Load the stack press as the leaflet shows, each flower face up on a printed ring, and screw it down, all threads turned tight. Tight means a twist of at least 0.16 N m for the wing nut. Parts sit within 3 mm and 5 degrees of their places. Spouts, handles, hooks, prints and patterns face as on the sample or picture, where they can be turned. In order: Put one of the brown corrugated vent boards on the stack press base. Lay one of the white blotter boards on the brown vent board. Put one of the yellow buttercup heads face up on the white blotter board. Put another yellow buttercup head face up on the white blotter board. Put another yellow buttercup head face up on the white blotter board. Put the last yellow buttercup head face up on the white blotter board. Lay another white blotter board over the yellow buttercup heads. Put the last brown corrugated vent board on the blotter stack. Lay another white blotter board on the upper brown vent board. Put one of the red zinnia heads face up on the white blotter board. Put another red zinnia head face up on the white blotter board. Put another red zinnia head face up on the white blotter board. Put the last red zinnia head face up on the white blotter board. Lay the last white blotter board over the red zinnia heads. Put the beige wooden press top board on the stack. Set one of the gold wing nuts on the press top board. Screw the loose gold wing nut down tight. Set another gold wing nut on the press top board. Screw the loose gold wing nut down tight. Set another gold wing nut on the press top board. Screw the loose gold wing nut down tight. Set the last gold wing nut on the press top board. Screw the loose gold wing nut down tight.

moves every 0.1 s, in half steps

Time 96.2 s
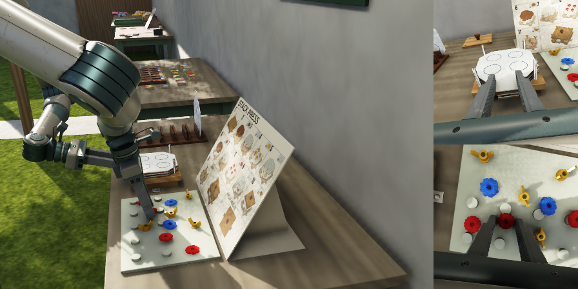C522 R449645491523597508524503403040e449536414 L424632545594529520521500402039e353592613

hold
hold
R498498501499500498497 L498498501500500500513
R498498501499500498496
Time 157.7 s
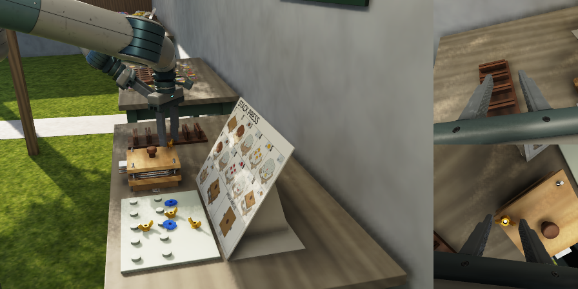C522 R456625567500600500446500416052e453531486 L444605622576564509511501401050e341524673

R514498488
R527496479500502500500
R534496487
R527496501
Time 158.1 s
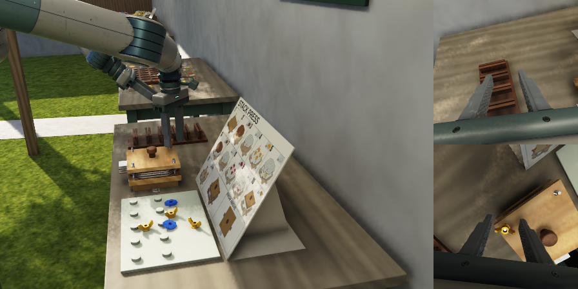C522 R460625565500600500446500416052e454531484 L444605622576564509511501401050e341524673

R496496519500494500500
R466498528500488500500
R445498537502482499500
R443498545502480499500e481500547
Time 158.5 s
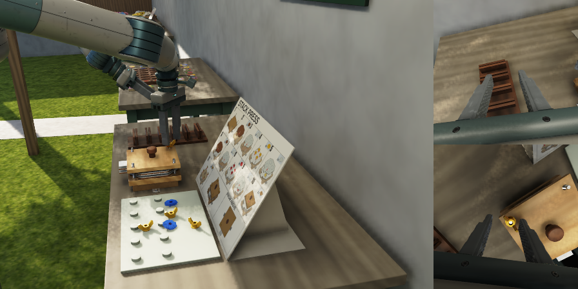C522 R457625569500600500450500413052e452531488 L444605623576564509511501401050e341524673

R458498552502480499500
R487498552500482500500
R514498543500482500500
R536498532500480500500
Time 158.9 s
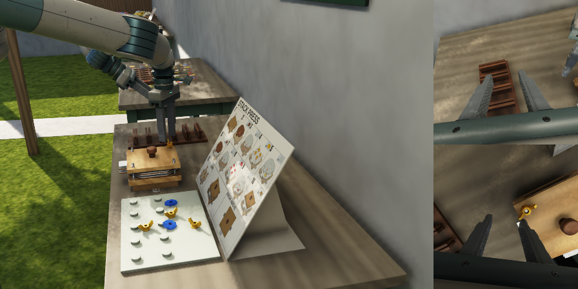C522 R454625579500600499462499407052e448531497 L444605622576564509511501401050e341524672

R553498511502480499500
R559498487502480499500
R550498467502482499500
R537498451502482499500
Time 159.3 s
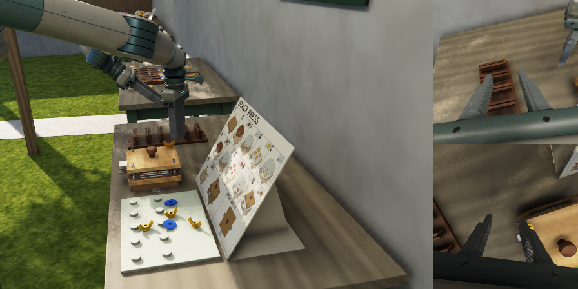C522 R463625577500600500473500404052e448531498 L444605623576564509511501401050e341524672

R508498447500480500500e523492456
R481498450499480498500
R456498462499480498500
R434498477499480498500
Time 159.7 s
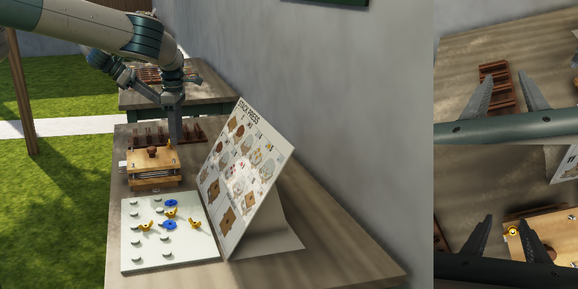C522 R460625570501600500485500401052e452530490 L444605622576564509511501401050e341524673

R427498498500480500500
R427498517498482501500
R447498536499482503500
R471498546499482503500e476500554
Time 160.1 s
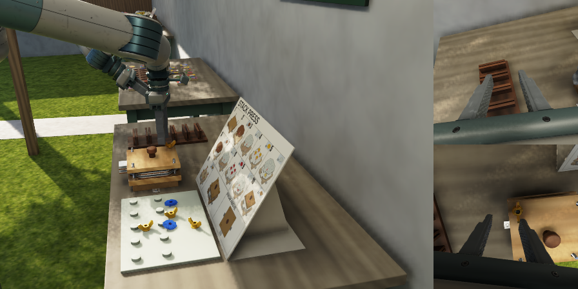C522 R450625572501600500495500400052e451530492 L444605622576564509511501401050e341524673

R501498548501480502500
R525498541500480500500
R547498527502480499500
R558498507502482499500
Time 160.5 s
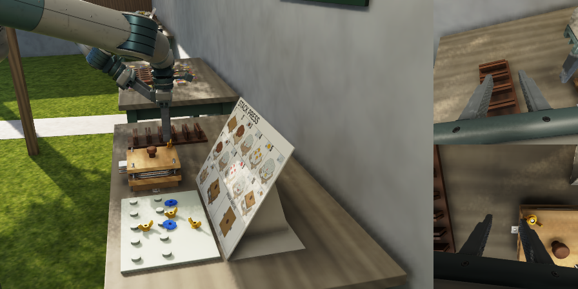C522 R454625580500600499508500400052e447530500 L444605623576564509511501401050e341524672

R558498486502482499500
R545498467502482499500
R519498453500480500500
R495498446500480500500
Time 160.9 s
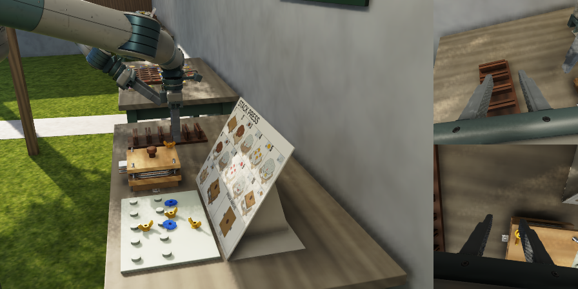C522 R461625576500600500520500402052e449530496 L444605623576564509511501401050e341524673

R467498447499480498500e522492457
R446500455499480498500e517492464
R430498474500480500500e509494484
R426498494498482501500
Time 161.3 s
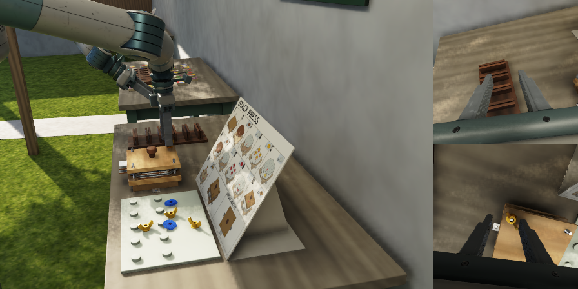C522 R452626569500600500531500405052e453528489 L444605622576564509511501401050e341524673

R439498517498482501500
R458498535500482500500
R488500547500480500500
R513498549500480500500
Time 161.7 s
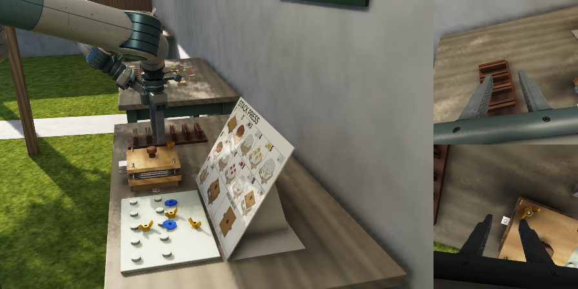C522 R446626575500600500542500409052e450529494 L444605622576564509511501401050e341524673

R537498540500480500500
R553498525501482502500
R555498504503482501500
R550498481502482499500
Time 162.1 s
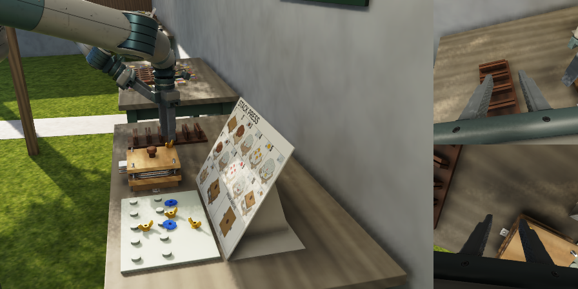C522 R455626580499600500552500414052e448529499 L444605623576564509511501401050e341524673

R530498458501480497500e517490472
R509498446501480497500e524488457
R485498438500480500500e526488449
R462498439500480500500
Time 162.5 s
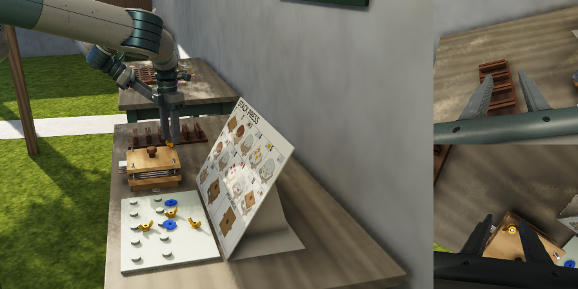C522 R456626571500600500562500421052e452528492 L444605622576564509511501401050e341524673

R443498454500482500500
R431500472500482500500
R437498499498482501500
R451498523498480501500
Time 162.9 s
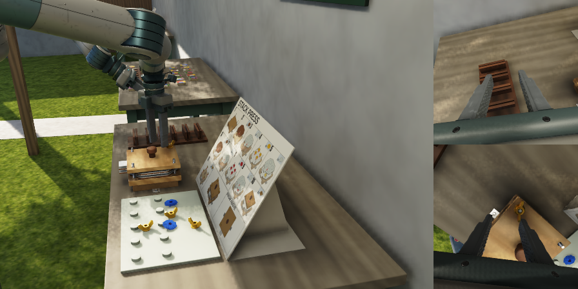C522 R446626567500600500570500429052e454527487 L444605622576564509511501401050e341524672

R474498544498480501500
R497498553500480500500
R520498552500482500500
R539498541502482499500
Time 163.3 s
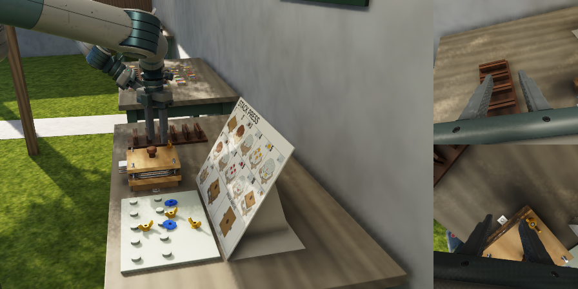C522 R446626576500600499578500437052e450528496 L444605623576564509511501401050e341524672

R549498520502482499500e489496524
R551498497502482499500
R541498468502486499500
R527498451
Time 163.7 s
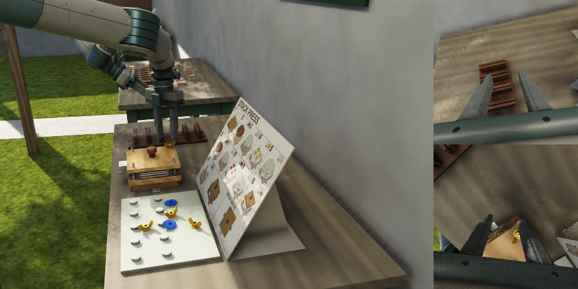C522 R453626577500600500583500445052e449527497 L444605623576564509511501401050e341524672

R523500448
R521502460
R509506467
R496508472
